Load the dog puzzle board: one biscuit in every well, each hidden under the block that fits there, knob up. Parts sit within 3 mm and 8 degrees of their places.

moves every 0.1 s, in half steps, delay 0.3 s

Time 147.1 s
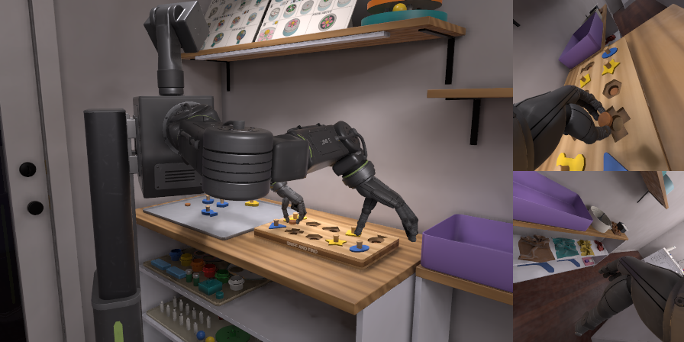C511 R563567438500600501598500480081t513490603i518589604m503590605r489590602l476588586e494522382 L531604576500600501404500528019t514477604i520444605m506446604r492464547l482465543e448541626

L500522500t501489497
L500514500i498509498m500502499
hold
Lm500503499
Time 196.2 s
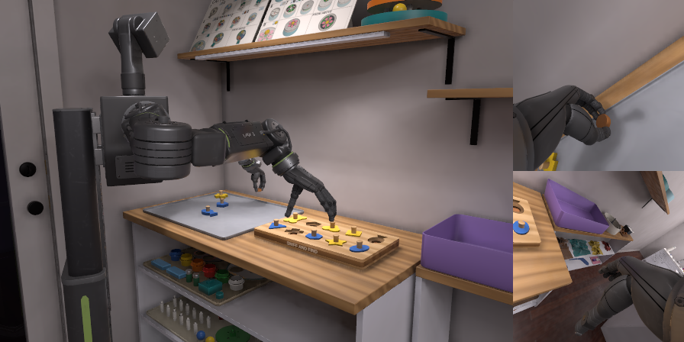C511 R530567470500600500598500480081t513490603i518589604m503590605r489590602l476588586e461521413 L504599680500600500442500419019t513478604i520445605m505446605r492466548l482466544e413539658

L597498337500526500500e599522446
L594498334499524498500e601518439
L588498332499524498500e600516431
L584498331499524498500e598518421
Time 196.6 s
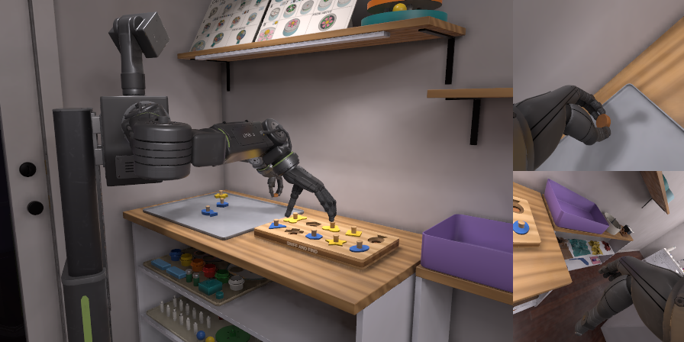C511 R530567470500600500598500480081t513490603i518589604m503590605r489590602l476588586e461521413 L521599654500600500431500428019t513477604i520445605m505446605r492466548l482466544e428544652

L581498328499526498500e597512412
L574498333500524500500
L569500342500524500500
L555512362500520500500
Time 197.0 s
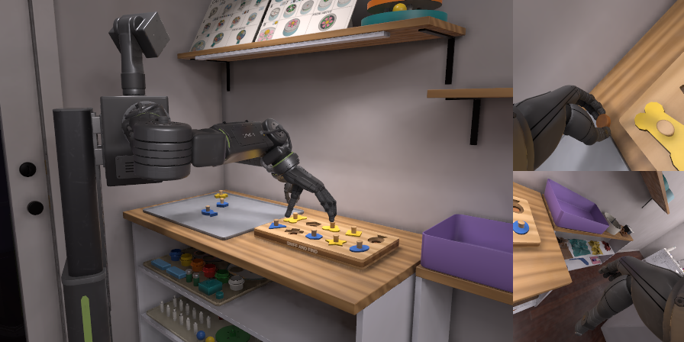C511 R530567470500600500598500480081t513490603i518589604m503590605r489590602l476588586e461521413 L536599627500600500422500438019t513477604i520445605m505446605r492466548l482466544e444547641

L541530391499516498500
L525544428499510498500
L511548463t500490498i499505499m500504499r500499499l500499499
L503542486
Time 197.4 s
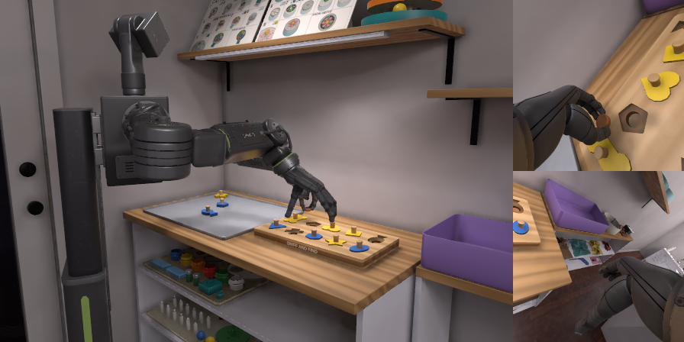C511 R531567470500600501598500480081t513490603i518589604m503590605r489590602l476588586e461521413 L547600601500600501414500449019t513477604i520445605m505446605r492466548l482466544e458548626

L499532498
L497522503t501491498r499499500
L497514503t501493498i500504499
L497508503t501494499i500503499m500504499
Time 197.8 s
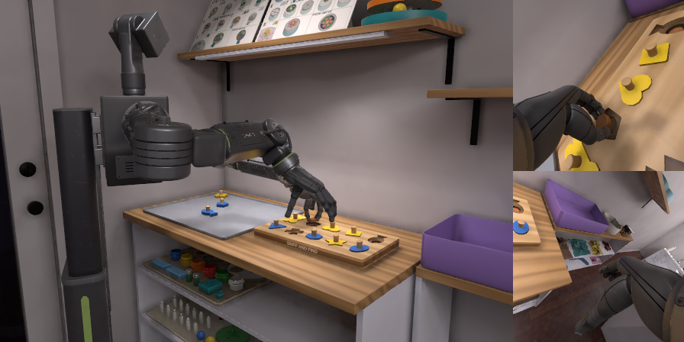C511 R530567470500600501598500480081t513490603i518589604m503590605r489590602l476588586e461521413 L550608595500600500413500451019t512477604i520445605m505445605r492465547l482465543e461551617

Lt500495499m500503499l500500501
Lr500500501
hold
hold
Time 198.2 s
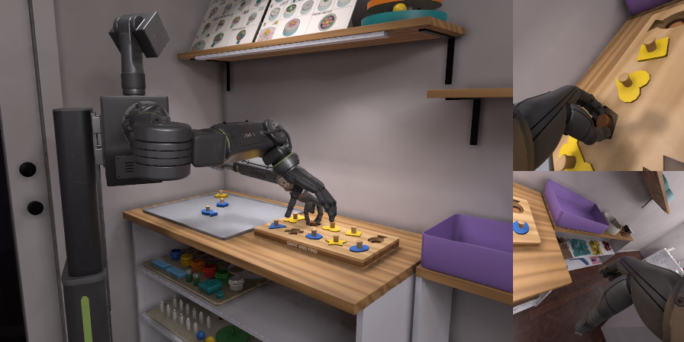C511 R530567470500600501598500480081t513490603i518589604m503590605r489590602l476588586e461521413 L550610595500600500413500451020t512478604i520445605m505445605r491464547l482465543e461553616

Lt501494498
hold
L495498504t501493498
Lt501491498i499504499m500504499
Lt501489497i499505498m500505498
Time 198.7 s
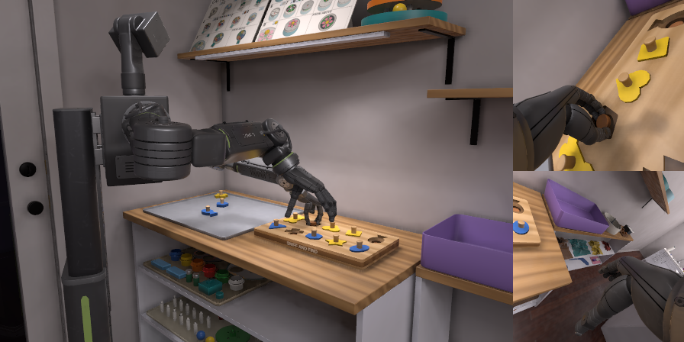C511 R530567470500600501598500480081t513490603i518589604m503590605r489590602l476588586e461521413 L550610595500600500413500451020t512478604i520445605m505445605r491464548l481465544e461553616

Lr500500499
Lt501488497i499506498m500506498l500500499
Lr500499499
hold
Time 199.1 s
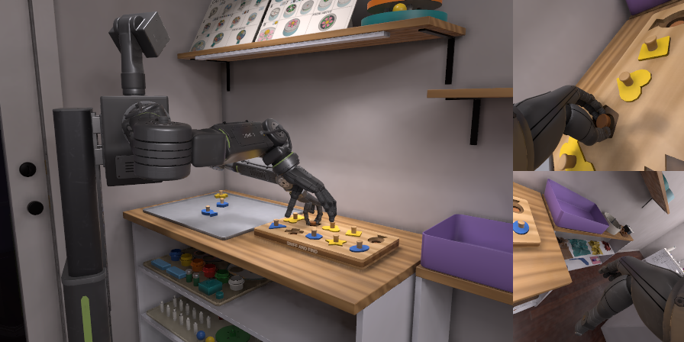C511 R530567470500600501598500480081t513490603i518589604m503590605r489590602l476588586e461521413 L550610595500600500413500451019t513478604i520445605m505445605r491464548l481465544e461553617

L498498501
hold
L501498502t500494499i500503499m500503499
Lt500500499i500501500m500501500
Lt500501500i500499500m500499500
Lt500501500i500498500m500498500
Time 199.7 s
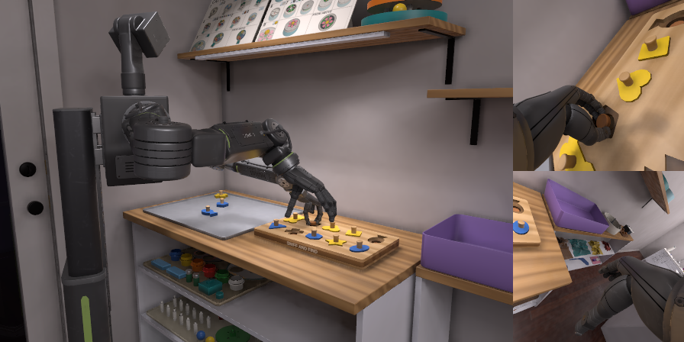C511 R530567470500600501598500480081t513490603i518589604m503590605r489590602l476588586e461521413 L550610595500600500413500451019t513477604i520445605m506446605r491464547l481465543e461553617

L496498501t500501500i500497500m500497500
Lt500501500
hold
Li500499500m500498500r500502502l501501503
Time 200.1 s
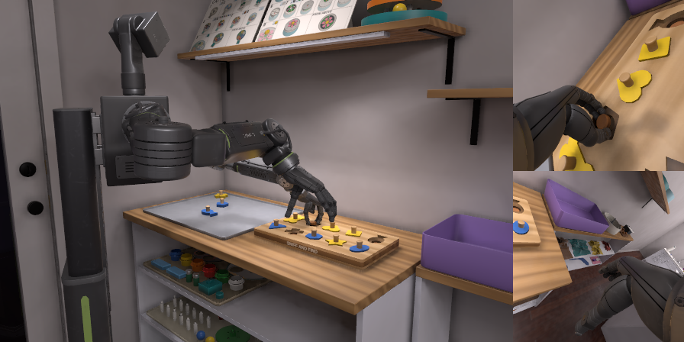C511 R531567470500600501598500480081t513490603i518589604m503590605r489590602l476588586e461521413 L550610595500600500413500451023t512480604i520444605m506444605r491464547l481465543e461553616

L496490501t500501500i500498500m500497499r500501503
L496472501m500498500r500502505l501502505e506484509
L490452513r500501503e499476526
L476434531500498500500r500500502l500500503
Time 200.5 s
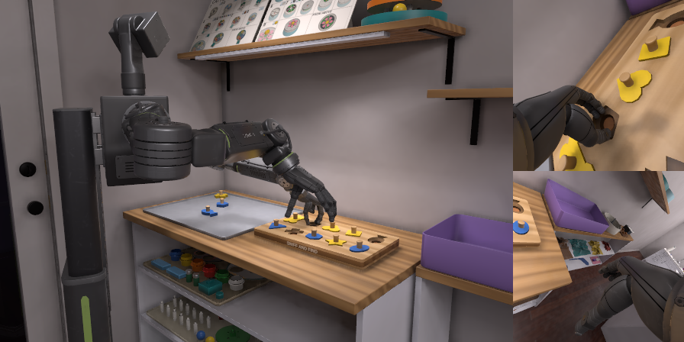C511 R530567470500600501598500480081t513490603i518589604m503590605r489590602l476588586e461521413 L550610595500600500413500451026t512480604i520442605m506442605r491465548l482466544e461553617

L454438563r500500502l500500502
L429456597498494501500
L408478627498492501500r500500502e412490610
L393492643498492501500r500500502l501500501e396488612
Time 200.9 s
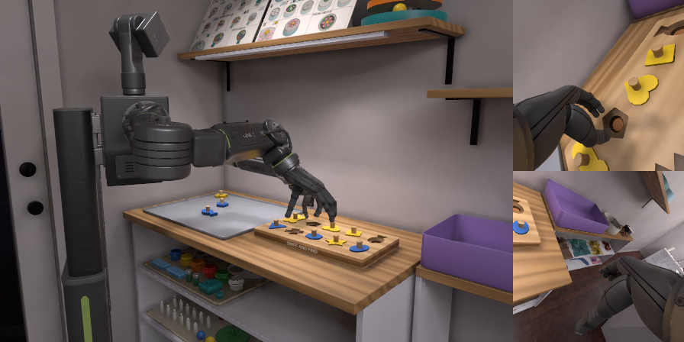C511 R531567470500600501598500480081t513490603i518589604m503590605r489590602l476588586e461521413 L548603598501600500413501451028t512481604i520440605m506440605r491466552l482467548e461550620

L388498652501492502500e383482606
L385498655501492502500e377478596
L386500657501490502500r500501501e373474582
L386500657500490500500e373466571
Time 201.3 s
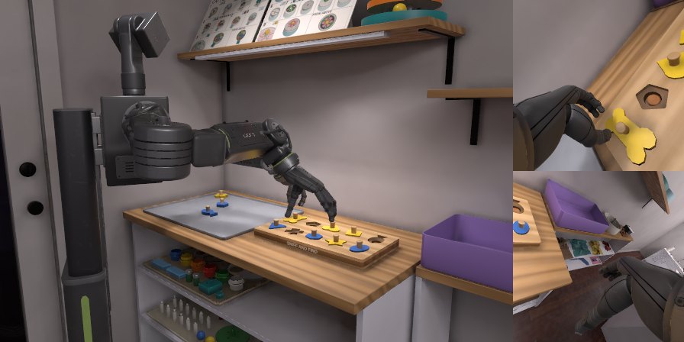C511 R530567470500600501598500480081t513490603i518589604m503590605r489590602l476588586e461522413 L534599617501600500415501448028t512481604i520440605m506440605r491466554l482467550e448548637

L386500657500490500500
L386498657500490500500
L387498656501490502500
L387498654501492502500
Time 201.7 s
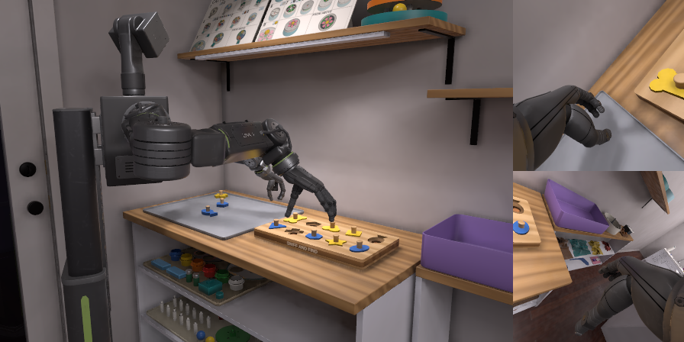C511 R530567470500600501598500480081t513490603i518589604m503590605r489590602l476588586e461522413 L516599643501600500418501443028t512481604i520440605m506440605r492466556l482467550e427544652

L387498654500492500500
L387498654500492500500
L387500654500490500500
L389498654500490500500
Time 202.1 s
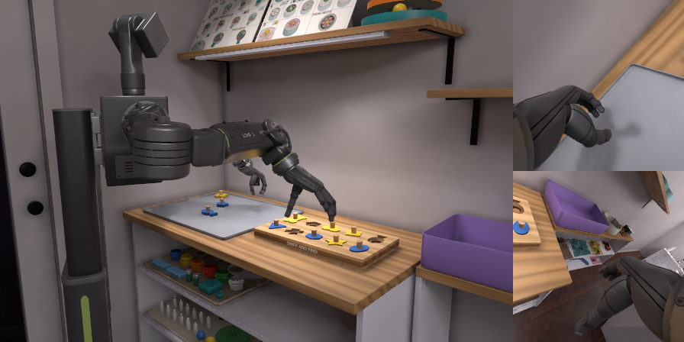C511 R530567470500600501598500480081t513490603i518589604m503590605r489590602l476588586e461522413 L498599668500600500421500439028t512481604i520440605m506440605r492467556l482467550e408537659

L389498654500490500500
L389496655502490499500
L390498651502490499500
L397498642502490499500
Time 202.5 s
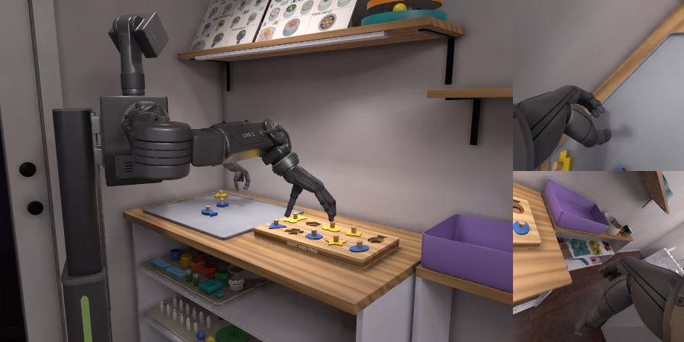C511 R530567470500600501598500480081t513490603i518589604m503590605r489590602l476588586e461521413 L480599693500600499424500435028t512481604i520440605m506440605r492467556l482467550e394530661

L409508624
L426522600503494501500
L448536570e534524499
L470542538e532526498
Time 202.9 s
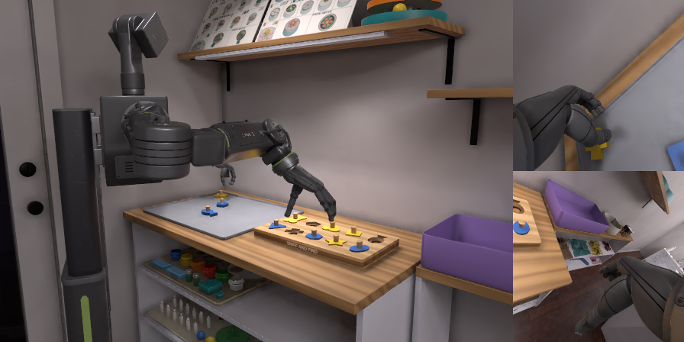C511 R530567470500600501598500480081t513490603i518589604m503590605r489590602l476588586e461521413 L463599718501600499427500431028t512481604i520440605m506440605r492467556l482467550e390528660

L487534516
L495522504
hold
hold
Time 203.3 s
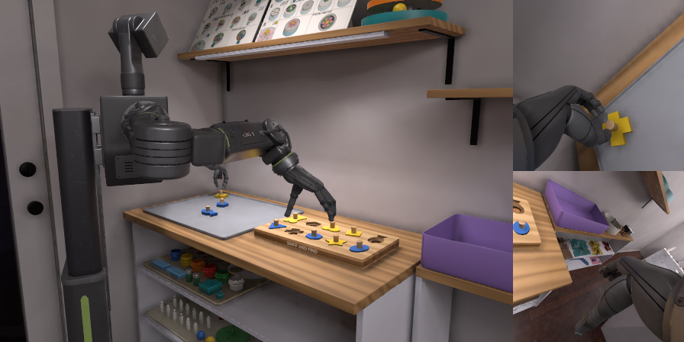C511 R530567470500600500598500480081t513490603i518589604m503590605r489590602l476588586e461521413 L455605729500600500429500430028t512481604i520440605m506440605r492467556l482467550e394531660

hold
hold
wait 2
L500498496
L500498494
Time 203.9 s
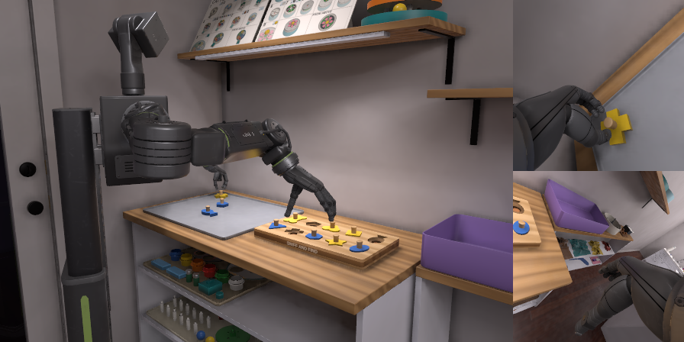C511 R530567470500600500598500480081t513490603i518589604m503590605r489590602l476588586e461521413 L454607730500600500429500430028t512481604i520440605m506440605r492467556l482467550e396533660

hold
hold
hold
L499498498
hold
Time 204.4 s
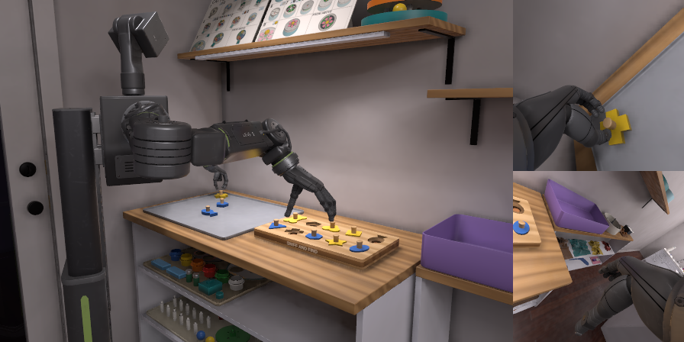C511 R530567470500600500598500480081t513490603i518589604m503590605r489590602l476588586e461521413 L454607729500600500429500430028t512481604i520440605m506440605r492467556l482467550e395533660

L499506498
L499522498
L499534498t500496501i500504501m500506500
L497536499t500490501i500510501m500512500
L499528498t500489500i500511500
L497516499t501495499i499503499m500503499r500500499
Lt500498499i500504499m500503499r500499500
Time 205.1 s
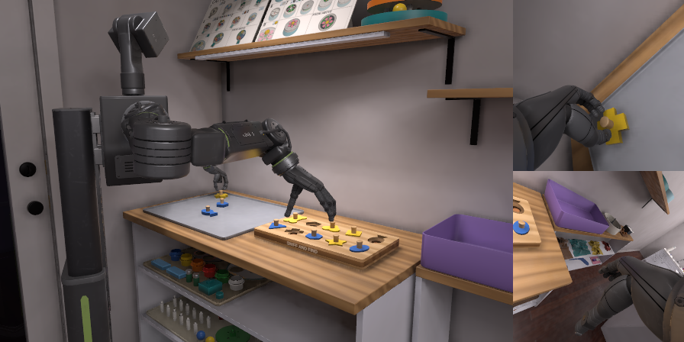C511 R530567470500600500598500480081t513490603i518589604m503590605r489590602l476588586e461521413 L454610729500600500429500430027t512481604i520441605m506441606r492467556l482467550e397535660

Lt501496499i499504499
Lt501491498i499507499m499505499r500500498l500500498
Lt501487496i499507498m499506498
hold
